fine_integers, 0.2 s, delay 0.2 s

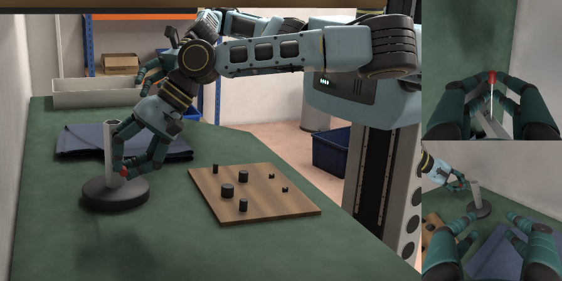R 527 -190 173, 81 37 -45, 41 -91 -1, 47, tips 19 -32 132, 19 31 131, -19 31 131, -19 -31 131. L 706 53 108, 60 -15 -79, 76 -19 62, 9, tips 19 13 131, 19 -12 131, -19 -8 131, -19 8 131. Camera 1014 790 436, -52 -79 -33, -84 54 3
52671,-19028,17286,-24462,-5198,-14979,4700,1852,-3181,13162,1857,3139,13122,-1857,3142,13121,-1857,-3148,13146,70648,5335,10835,20166,15850,5468,874,1854,1315,13092,1857,-1179,13114,-1857,-782,13070,-1857,814,13082

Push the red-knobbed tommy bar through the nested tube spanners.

52670,-19024,17290,-24466,-5202,-14979,4797,1852,-3271,13162,1857,3188,13124,-1857,3256,13124,-1857,-3264,13146,70401,4645,10859,20167,15847,5463,0,1856,439,12758,1857,139,12595,-1857,441,12498,-1857,-510,12492
